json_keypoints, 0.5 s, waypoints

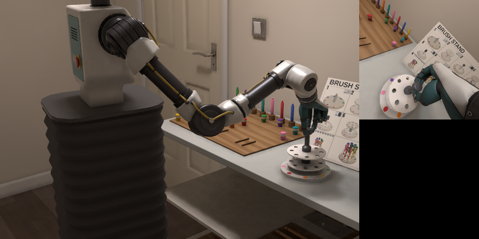R 574 -323 154, -1 1 -100, 90 43 0, 22, tips 14 28 124, 24 64 126, 6 65 125, -10 40 64, -21 40 57. Base. Camera -415 -1450 691, 40 86 -32, 90 -43 -3
{"arm": {"points": [575.0, -324.3, 274.1, 555.1, -332.1, 154.2, 592.9, -313.9, 154.1], "thumb": [14.1, 27.8, 124.0], "index": [24.3, 64.5, 125.9], "middle": [6.2, 65.2, 125.4], "ring": [-9.9, 40.3, 63.9], "little": [-21.4, 39.6, 57.3]}, "base": [0.0, 0.0, 0.000]}

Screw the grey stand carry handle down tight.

{"arm": {"points": [575.8, -323.9, 273.2, 563.7, -314.5, 153.4, 585.1, -331.0, 153.0], "thumb": [16.8, 48.0, 117.5], "index": [22.3, 51.3, 121.9], "middle": [5.9, 55.3, 121.2], "ring": [-9.9, 40.3, 59.7], "little": [-20.6, 40.6, 53.5]}, "base": [-0.2, 0.2, 0.000]}
